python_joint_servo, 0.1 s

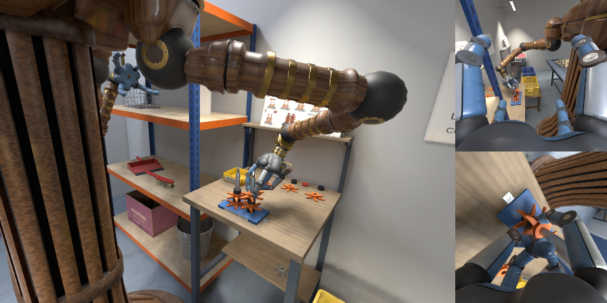R joints 58 84 -114 108 104 -77 -56, 488 -252 92, -43 20 -88, -14 95 28, 0, tips 0 22 146, 38 -6 179, 0 34 179, 27 1 109. L joints 89 30 -38 134 151 -97 106, 300 303 550, -6 -100 4, -74 7 67, 195, tips 0 110 179, 110 0 179, 0 -110 179, -110 0 179. Torso joints 401. Base. Camera -200 -653 495, 74 61 -28, 65 -76 4
right.servo_j([1.012, 1.464, -1.983, 1.889, 1.823, -1.347, -0.977])
right.gripper.move(0.000)
right.move_thumb(0.000, 0.022, 0.146)
right.move_index(0.038, -0.006, 0.179)
right.move_middle(0.000, 0.034, 0.179)
right.move_ring(0.027, 0.001, 0.109)
left.servo_j([1.559, 0.528, -0.666, 2.337, 2.631, -1.692, 1.850])
left.gripper.move(0.195)
left.move_thumb(0.000, 0.110, 0.179)
left.move_index(0.110, 0.000, 0.179)
left.move_middle(0.000, -0.110, 0.179)
left.move_ring(-0.110, 0.000, 0.179)
torso.move(0.401)
base.move(0.000, 0.000, 0.000)

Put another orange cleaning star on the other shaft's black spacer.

right.servo_j([1.010, 1.453, -1.992, 1.882, 1.807, -1.339, -0.978])
right.move_thumb(0.000, 0.025, 0.143)
right.move_index(0.032, -0.001, 0.178)
right.move_middle(0.005, 0.028, 0.176)
right.move_ring(0.026, 0.000, 0.113)
left.servo_j([1.559, 0.527, -0.666, 2.337, 2.632, -1.692, 1.850])
